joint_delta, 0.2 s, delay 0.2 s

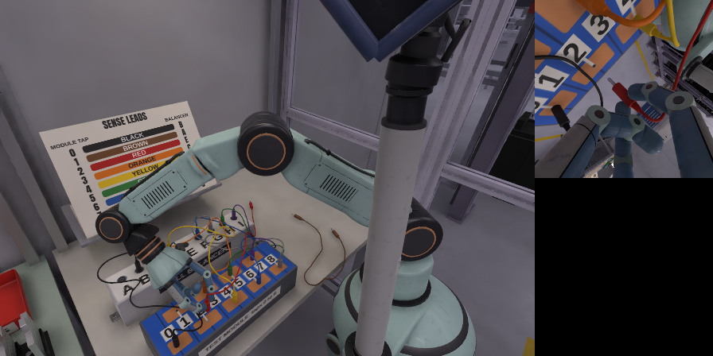R joints -50 47 74 15 96 -156, 205 400 157, -68 -30 -67, -62 -27 74, 20, tips 0 28 101, 13 6 146, -10 5 144. Torso joints 279. Base. Camera -166 573 742, 61 -58 -54, -68 -73 3

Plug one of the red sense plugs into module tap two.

R498529487502498499485i491499497m508500497 B500500500
